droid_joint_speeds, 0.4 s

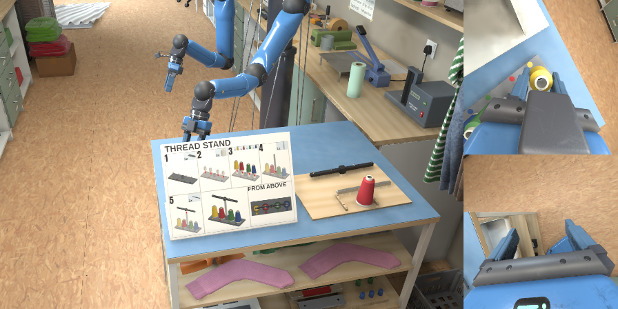R joints 6 -9 135 1 -102 -146, 430 -246 953, 41 -2 -91, -58 -78 -24, 94. L joints 5 46 58 -5 -77 10, 783 299 985, 45 12 -88, 26 -97 0, 44. Torso joints 698. Base. Camera 1669 1296 1836, -62 -56 -54, -68 74 2

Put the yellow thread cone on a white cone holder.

[0.00, 0.00, 0.00, 0.00, 0.00, 0.00, 0.00, 0.00, -0.03, -0.16, 0.00, 0.19, 0.01, 0.63, 0.000, 0.000, 0.000, 0.000]
